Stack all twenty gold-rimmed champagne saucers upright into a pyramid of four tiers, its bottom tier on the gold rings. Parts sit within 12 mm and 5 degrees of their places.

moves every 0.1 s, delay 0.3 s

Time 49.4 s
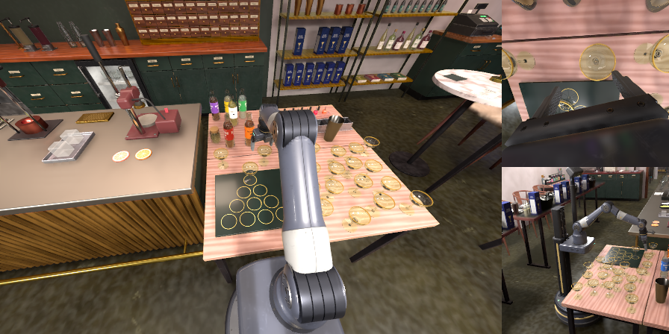C548 R517656428493598517593500535098e526567339 E493548

R502507502501501500500
hold
hold
R500499499
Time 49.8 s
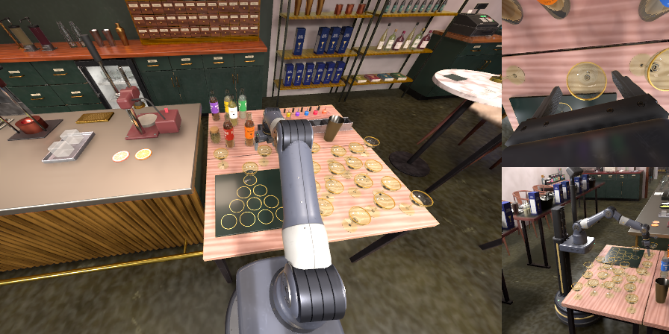C548 R521665435493598519594500533098e528576345 E493548

hold
R500500499
R499500499
hold
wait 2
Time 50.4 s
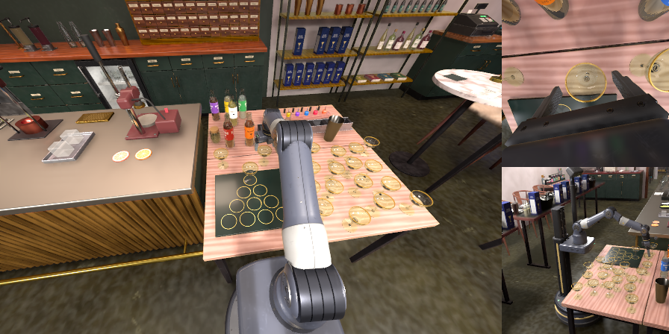C548 R521665435494598519595500532098e528577345 E493548

R501507498
R500514497500500500497
R500515498
R500511499501500500497
R501506499
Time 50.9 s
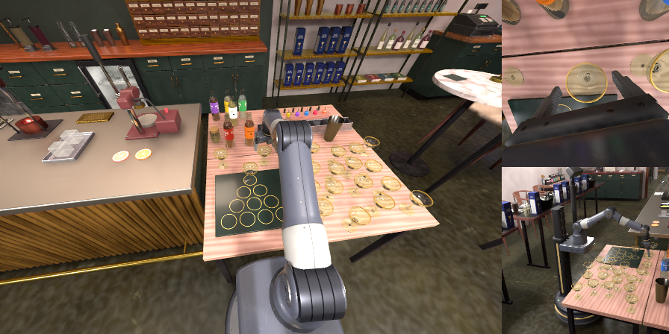C548 R521667435494598519595500532098e528577345 E493548

hold
R500499499
R500499499500500500497
hold
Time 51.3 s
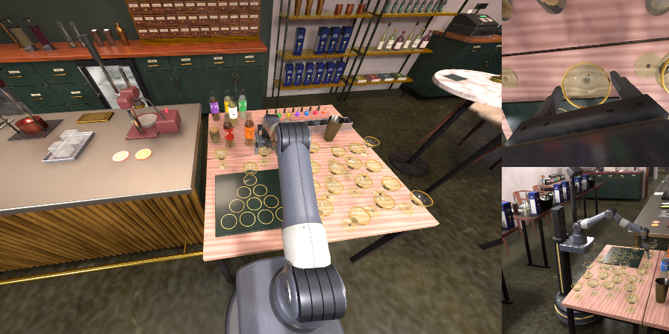C548 R521672435494598520595500532092e528579346 E493548

R501499499500500500497
hold
R500499499500500500497
hold
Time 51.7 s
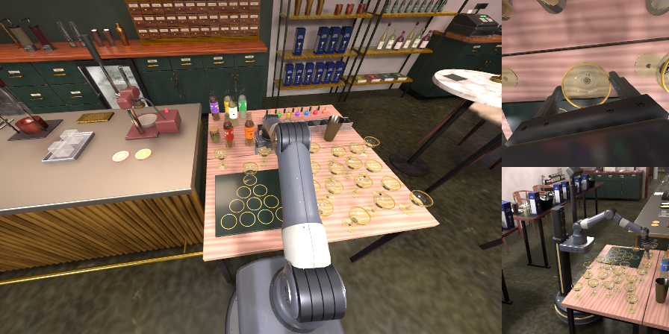C548 R521672435494598520595500532089e528579346 E493548

R500500499500500501497
hold
R501500499500500500500
hold
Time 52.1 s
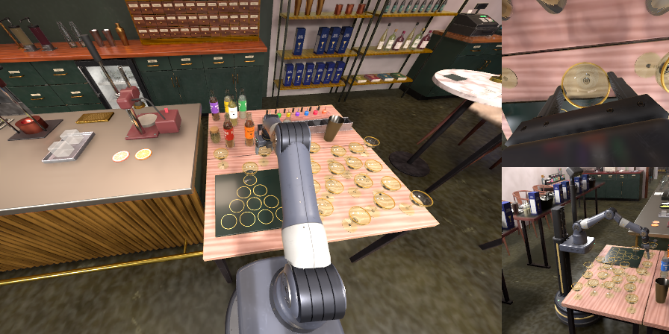C548 R521672435494598520595500532083e528579346 E493548

hold
R501493499
R500484499
R499471499
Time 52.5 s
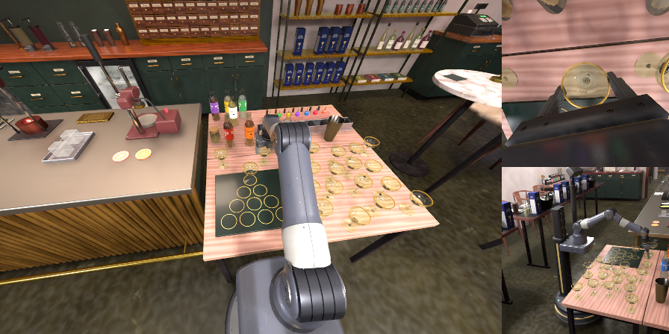C548 R521672435493598520595500532082e528579346 E493548

R499462497
R498454493
R495450489
R492451483
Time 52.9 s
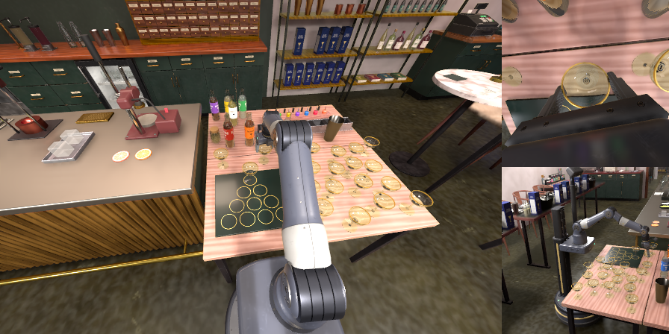C548 R521666435493598520595500532082e528576344 E493548

R489455477500501500500
R485465468
R481476461
R479488455
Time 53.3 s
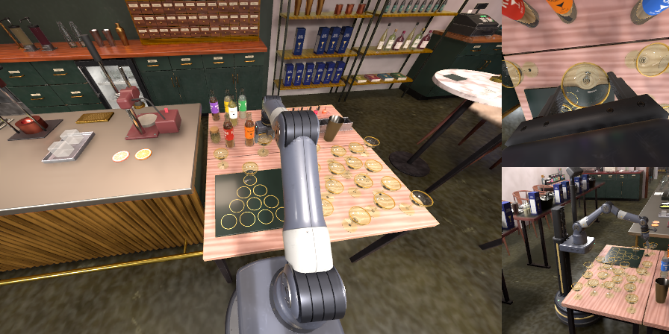C548 R519645430493598520595500532082e527564337 E493548

R478495453500501500500
R477498452
R478498453
R478499452499501500500
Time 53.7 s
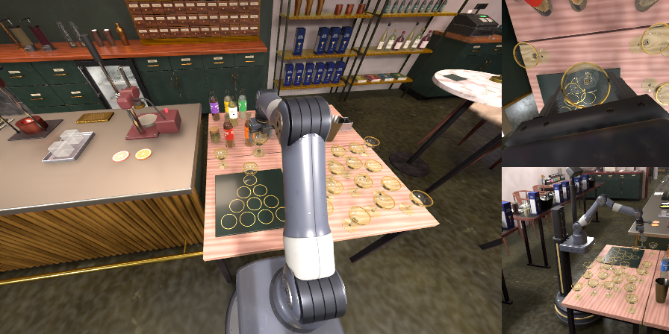C548 R510635415494598520595500531082e524549323 E493548

R478499453
R481503460
R485507468
R489508476
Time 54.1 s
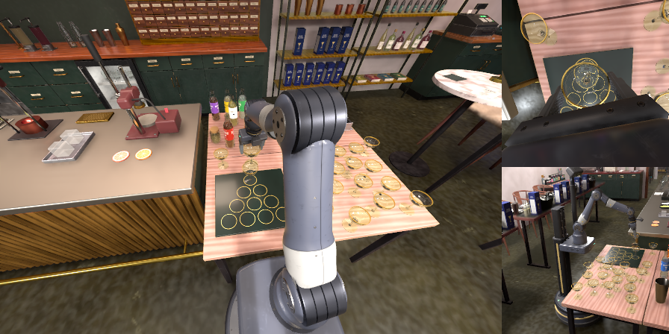C548 R500634394494598520595500530082e521539309 E493548

R494505485
R498502492
R499500497
hold
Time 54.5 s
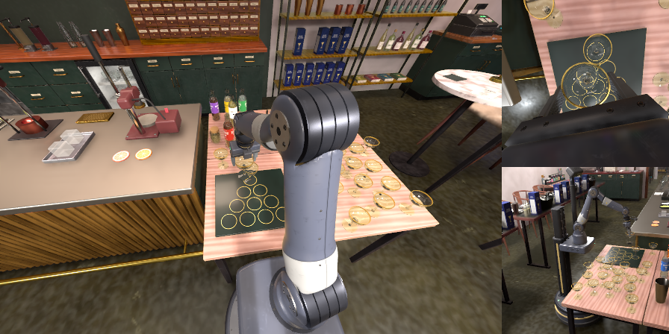C548 R492637380494598520596500530082e519535300 E493548

hold
hold
hold
hold
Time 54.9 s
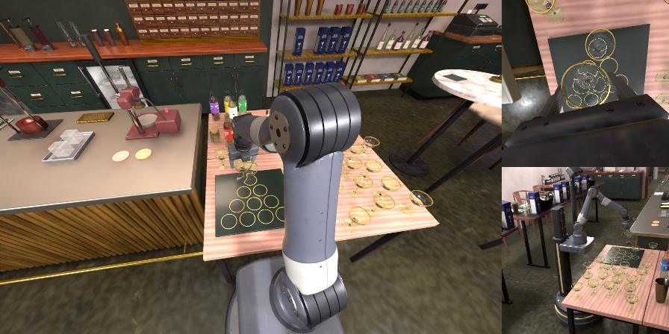C548 R491638378494598520596500530082e519534300 E493548

R502499500
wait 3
R501507499
R500516500
R500526500
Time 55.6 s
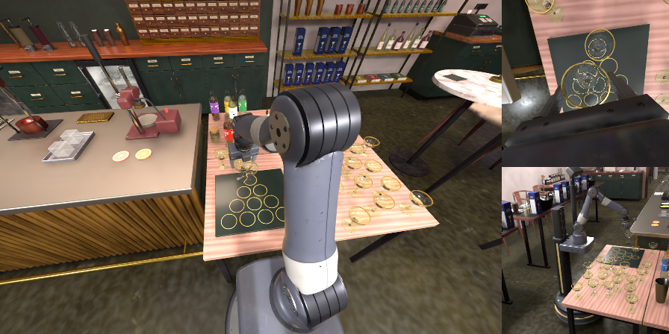C548 R492638379494598520596500530082e519534300 E493548

R501534500
R501542500
R501545499
R501538499
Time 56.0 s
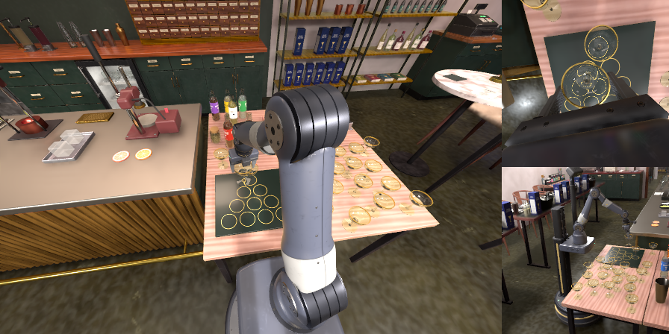C548 R491647379494598519596500530082e518536303 E493548

R501526499
R501516499
R501509499
R501505499
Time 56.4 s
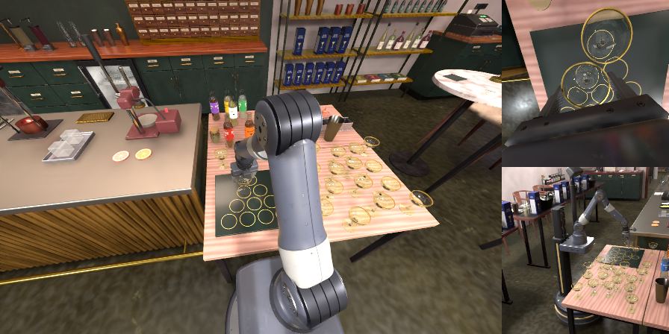C548 R492665379494598519595500530082e514543313 E493548

R500502499500501500512
hold
hold
R501500500
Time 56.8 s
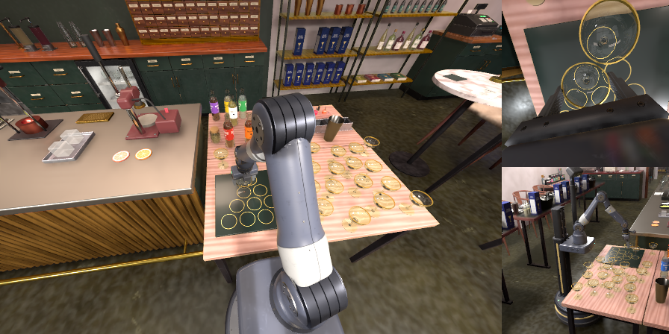C548 R492669379494598520596500530082e513546316 E493548

hold
R501499499
hold
hold
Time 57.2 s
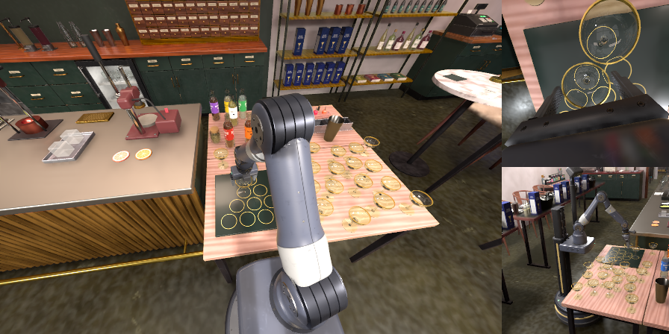C548 R491669379494598519596500529094e513546317 E493548

hold
R501493500
R500485500
R498475503
R495469508500498501504
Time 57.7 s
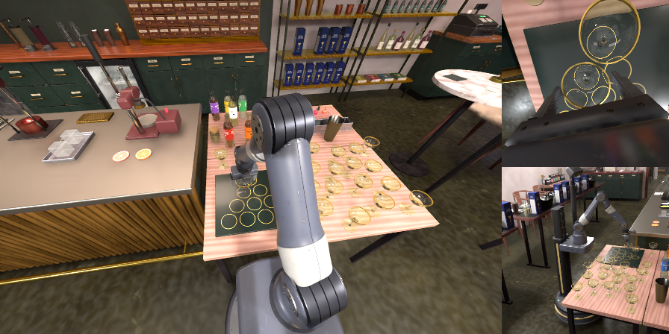C548 R491669379494598519596500529094e513546317 E493548

R488471519501496501500
R480479530501495501500
R475489538501494500500
R474496540502494500500
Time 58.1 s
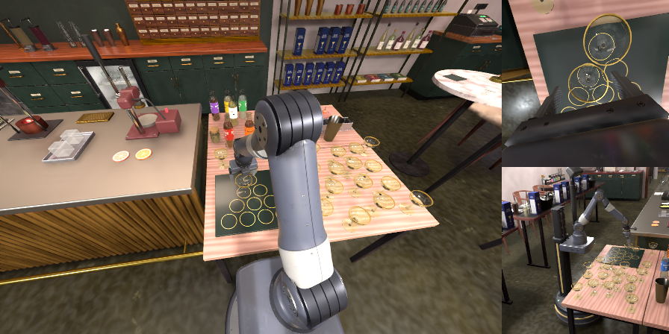C548 R490659381494598520595500530098e514542312 E493548

R474499541502495501500
R473500541502495501500
R473501541502494501500
R473502540502494501500
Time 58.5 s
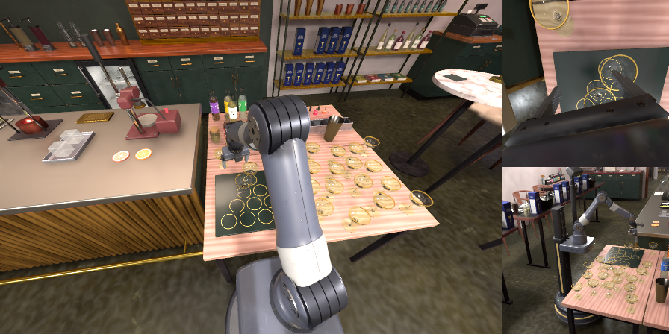C548 R480654396492597521593500538098e510548319 E493548

R475505539502494501500
R476509538502494501500
R481516530502495502500
R487520520502495502500
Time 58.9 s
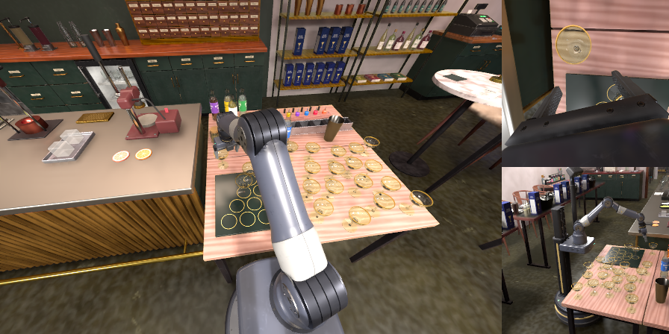C548 R469654414489597522589500545098e504562330 E493548

R493517512502496501500
R497512506
R499507502
hold
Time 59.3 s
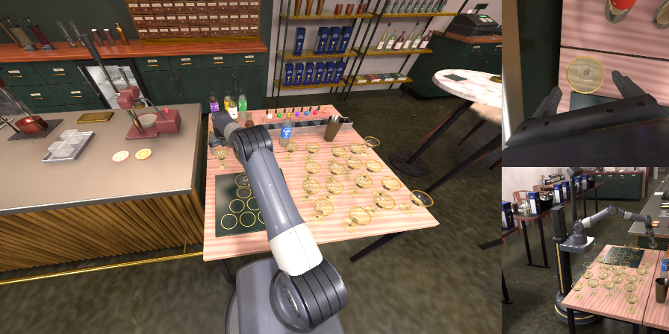C548 R460661427486596522585500553098e500579339 E493548

hold
hold
R501499500
R501500500
